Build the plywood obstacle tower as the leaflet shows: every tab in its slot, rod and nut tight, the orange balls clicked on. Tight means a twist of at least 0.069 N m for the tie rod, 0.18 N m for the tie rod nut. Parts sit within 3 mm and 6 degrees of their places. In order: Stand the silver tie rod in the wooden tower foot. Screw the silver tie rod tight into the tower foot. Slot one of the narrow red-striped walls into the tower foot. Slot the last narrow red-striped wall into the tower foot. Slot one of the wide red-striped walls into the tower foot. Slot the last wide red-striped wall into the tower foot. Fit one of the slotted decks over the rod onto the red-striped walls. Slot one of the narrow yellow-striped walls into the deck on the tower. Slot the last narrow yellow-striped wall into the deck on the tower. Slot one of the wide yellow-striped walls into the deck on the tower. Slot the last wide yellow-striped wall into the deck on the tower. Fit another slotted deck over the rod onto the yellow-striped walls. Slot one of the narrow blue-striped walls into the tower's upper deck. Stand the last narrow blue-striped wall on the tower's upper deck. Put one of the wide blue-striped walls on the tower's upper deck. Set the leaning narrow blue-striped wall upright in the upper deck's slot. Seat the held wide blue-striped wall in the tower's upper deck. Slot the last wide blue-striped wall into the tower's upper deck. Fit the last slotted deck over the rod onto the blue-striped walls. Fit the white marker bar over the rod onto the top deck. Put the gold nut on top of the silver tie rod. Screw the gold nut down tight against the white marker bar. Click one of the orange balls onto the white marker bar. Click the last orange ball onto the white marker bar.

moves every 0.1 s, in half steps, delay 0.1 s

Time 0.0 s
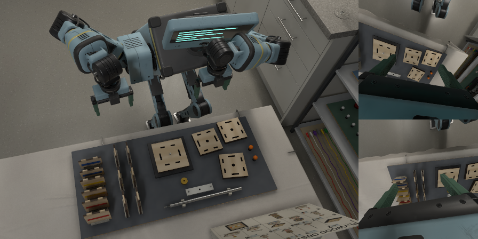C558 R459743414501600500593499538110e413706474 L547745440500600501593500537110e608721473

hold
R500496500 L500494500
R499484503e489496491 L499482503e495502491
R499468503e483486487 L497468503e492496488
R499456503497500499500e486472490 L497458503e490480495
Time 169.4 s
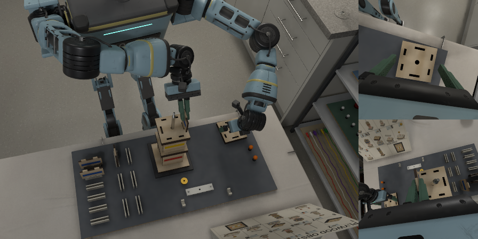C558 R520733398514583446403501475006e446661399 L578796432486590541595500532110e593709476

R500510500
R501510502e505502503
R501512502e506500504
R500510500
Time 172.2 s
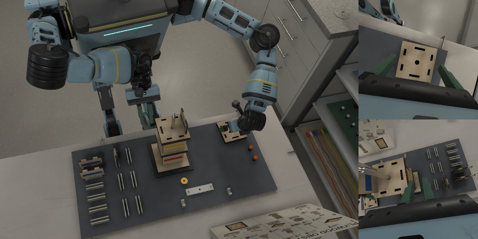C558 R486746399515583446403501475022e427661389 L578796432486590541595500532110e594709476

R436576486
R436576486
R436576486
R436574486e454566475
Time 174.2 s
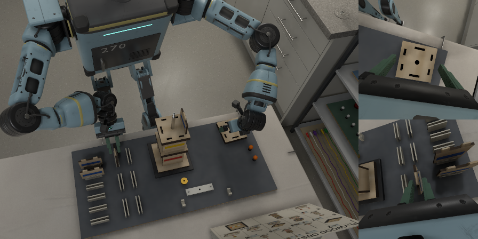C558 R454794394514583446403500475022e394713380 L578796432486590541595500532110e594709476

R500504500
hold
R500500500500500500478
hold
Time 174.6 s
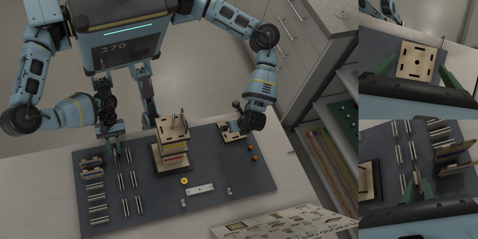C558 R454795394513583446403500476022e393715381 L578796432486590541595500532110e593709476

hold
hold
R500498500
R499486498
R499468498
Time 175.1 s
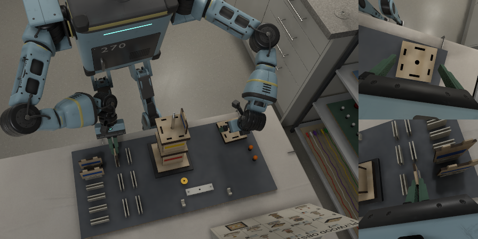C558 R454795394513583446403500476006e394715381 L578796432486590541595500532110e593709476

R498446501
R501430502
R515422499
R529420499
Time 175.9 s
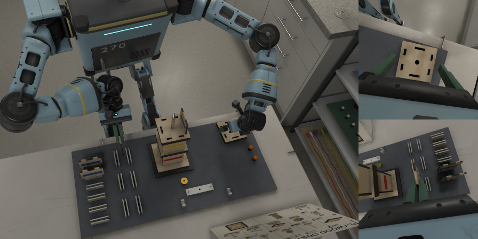C558 R464767394514583446403500476006e399698378 L578796432486590541595500532110e593709476

R567430499
R569428498
R568428496497498499500
R567428499
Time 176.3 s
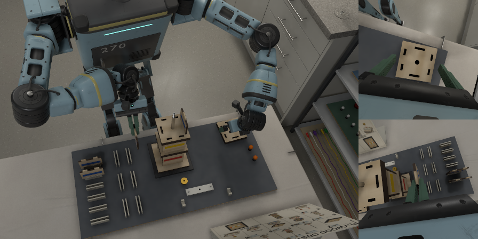C558 R479752393514583447403501476006e411689379 L578796432486590541595500532110e593709476

R567430499
R565434497
R554444499
R542458501
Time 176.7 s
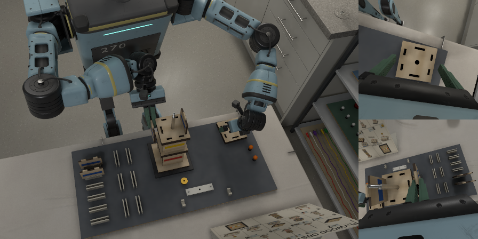C558 R493736393515583446403501475006e422681381 L578796432486590541595500532110e593709476

R530482501
R517506501
R509510501
hold
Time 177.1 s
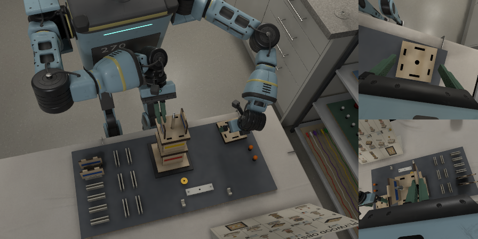C558 R500732393515583446403501475006e427679383 L578796432486590541595500532110e593709476

R500500500
hold
L499498498
L491488492503496501500
L480476484504492505500
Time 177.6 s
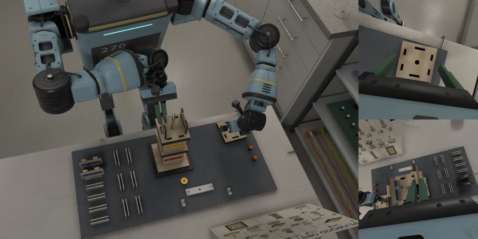C558 R501732393515583446403501475006e427679383 L578796432486590541595500532110e593709476

L465458472507486508500
L454444463511480509500
L445434455514476510500
L442430454515474514500e480482458
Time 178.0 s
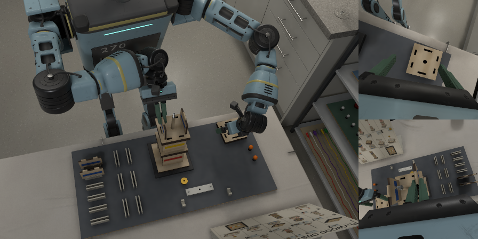C558 R501732393515583446403501475006e427679384 L571787427477587544591503541110e592707472

L441426450513474515500
L441426450513474515500
L441426450515474514500
L441426450515474514500
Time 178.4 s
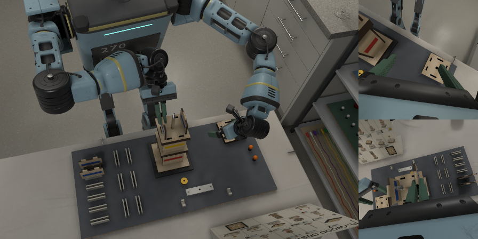C558 R501732393515583446403501475006e427679383 L559771416460579547581506558110e587704463

L441428450513474513500
L440426448513472513500
L441426450515474514500
L440426448515474514500e470482466
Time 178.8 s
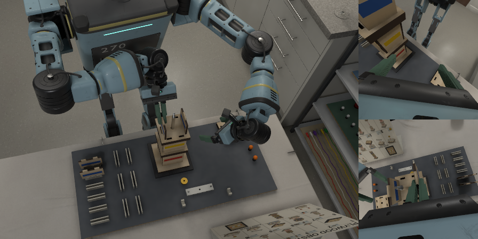C558 R501732393515583446403501475006e427679383 L546755405444569545567506574110e581702455

L442426448513474515500e470480468
L442426448513474515500
L446432453513476513500
L452440457510478511500
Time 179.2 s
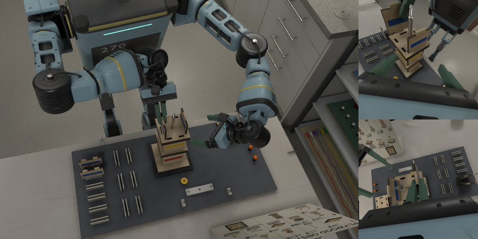C558 R501732393515583446403501475006e427679384 L533738394429558540551503586110e575698448

L466454467507484508500
L478472480506490506500
L490486489503494503500
hold
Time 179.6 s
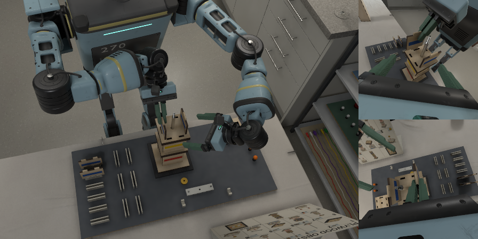C558 R501732393515583446403501475006e427679384 L525728386421551534540500592110e570696444

L500500500
hold
hold
R498500507501500502500
R496500512
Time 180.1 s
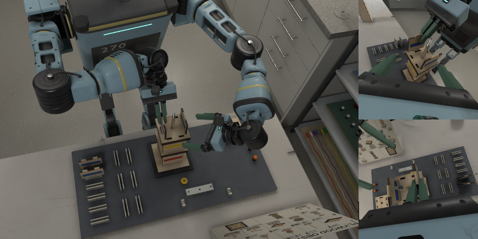C558 R501732393515583446403501475006e427679384 L525727386420550534539500592110e570696444

R497500509501500502500
hold
hold
hold
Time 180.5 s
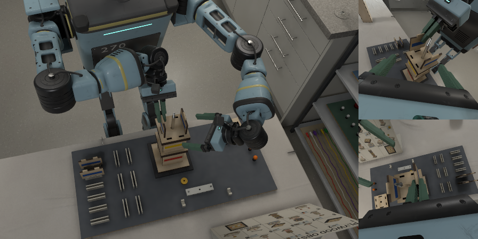C558 R500732394514583447403500475006e428679384 L525728386420550534539500592110e570696444

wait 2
R500504500
R500508500
R501510502
R501510502
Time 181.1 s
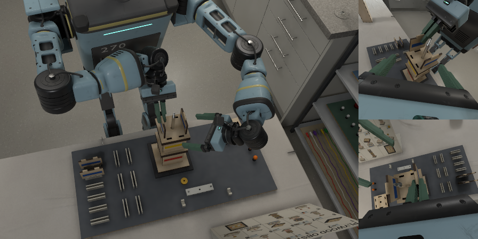C558 R500733394514583447403500475006e428680384 L525728386420550534539500592110e570696444

R500510500
R500510500
R500510500
R498514501
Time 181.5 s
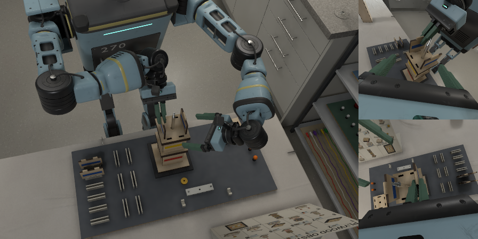C558 R500735395514583446403500475006e429681384 L525727386420550534539500592110e570696444

R500500500500500500500
R501500497503500501500
hold
L500498500
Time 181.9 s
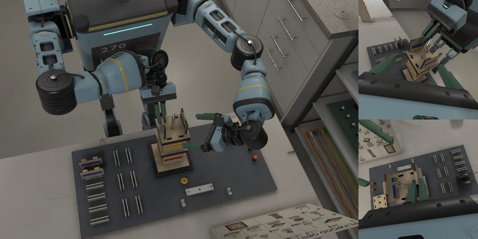C558 R500735394514583446403500475006e429681384 L525728386420550534539500592110e570696444

hold
hold
R498500501
R498502501502500499500
R500504500
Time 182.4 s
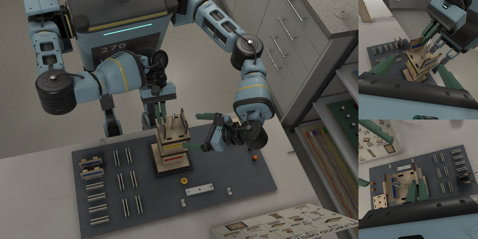C558 R500735395514583446403500475006e429681384 L525727386420550534539500592110e570696444

R500506500
hold
hold
R500508500
hold
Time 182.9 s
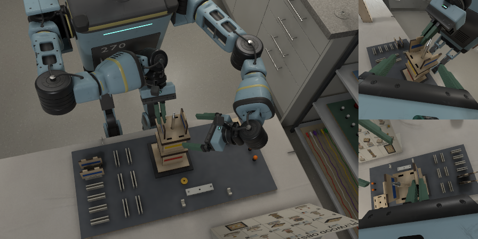C558 R500735395514583446403501475006e428681384 L525727386420550534539500592110e570696444

R502506499
hold
R499508498
R497508499
R497506499
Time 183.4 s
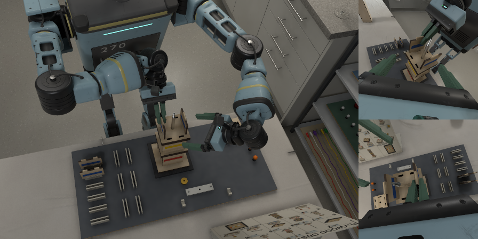C558 R500735394514583446403501475006e428681384 L525727386420550534539500592110e570696444

R498506501
R501506502
R501508504
R503508501
R503506501
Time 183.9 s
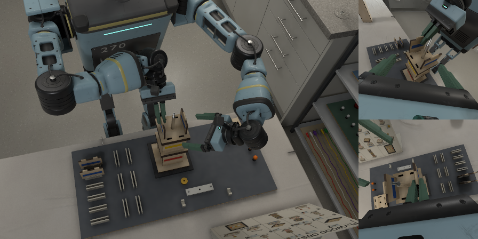C558 R500735395514583446403501475006e428681384 L525727386420550534539500592110e570696444

R501506502
hold
R500506500
R500508500503502501500
hold
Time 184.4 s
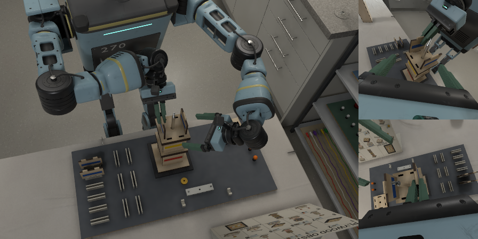C558 R500735395514583446403500475006e429681384 L525727386420550534539500592110e570696444

R501506497
R503506497
R503508495
R500508494
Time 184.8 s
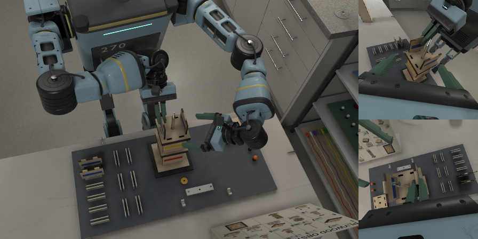C558 R500735395513583446403500476006e429681384 L525727386420550534539500592110e570696444

hold
R500506494
R497508492
hold
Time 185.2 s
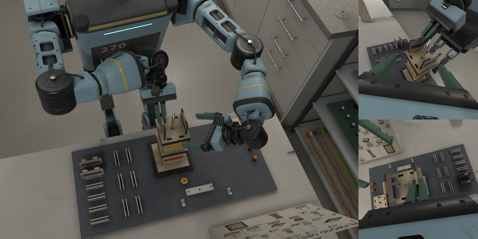C558 R500735394514583446403500476006e429681384 L525727386420550534539500592110e570696444

R495506497
hold
R496508499
R494508502
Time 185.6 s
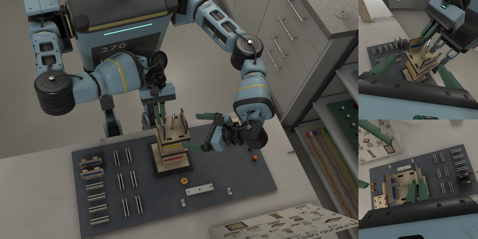C558 R500735394514583446403501476006e428681383 L525727386420550534539500592110e570696444

hold
R497506503
R500506500
R500508500
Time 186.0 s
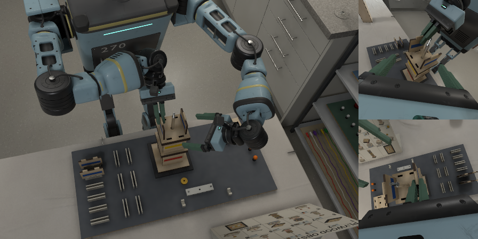C558 R499735394514583446403501476006e428681383 L525727386420550534539500592110e570696444

R500508500503498501500
hold
hold
R499506503
R499508504
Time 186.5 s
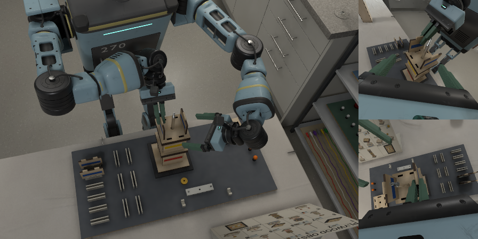C558 R500735394515583446403501475006e428681383 L525727386420550534539500592110e570696444

R502508506
R502506506
R503506503
R505506503
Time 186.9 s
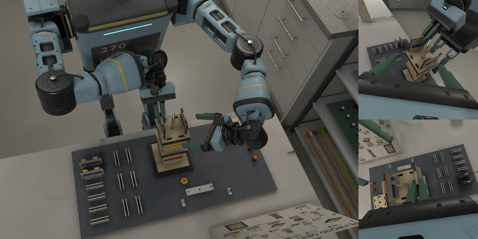C558 R500736395514583446403500475006e429681384 L525727386420550534539500592110e570696444

R504506501
R506508500
R506506498
hold
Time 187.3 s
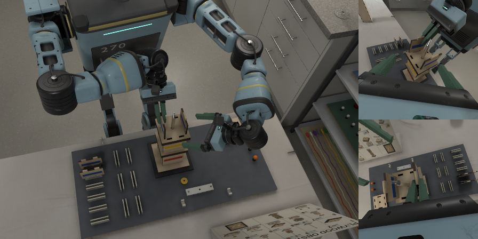C558 R500736395514583446403500475006e429681384 L525727386420550534539500592110e570696444

R505508496
R504508494
R504508494
R504506492
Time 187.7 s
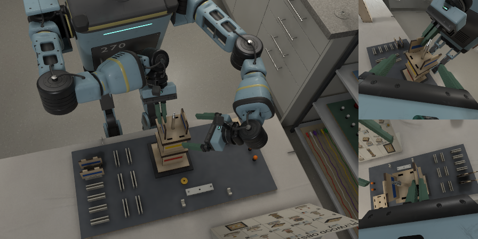C558 R501736395514583446403500475006e429681384 L525727386420551534539500592110e570696444

R504506492
R503508491
R501508491
R499506492
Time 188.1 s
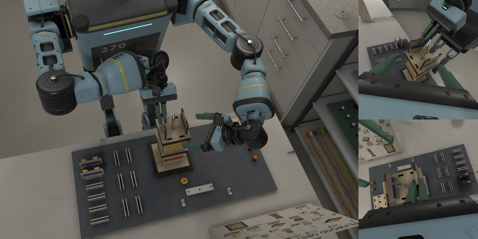C558 R501736394514584447403500475006e429681384 L525727386420550534539500592110e570696444

R498506494
R498508494
R496508495
R495506497
